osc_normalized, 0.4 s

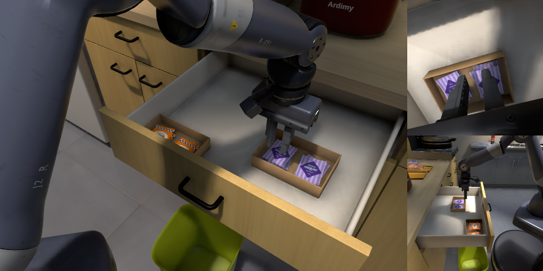R 500 278 106, 0 1 -100, -71 71 1, 20. Camera 311 -141 568, 7 71 -70, 99 -15 -5

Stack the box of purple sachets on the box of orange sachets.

[0.404, -0.189, 0.038, 0.000, 0.000, 0.000, 0.63]
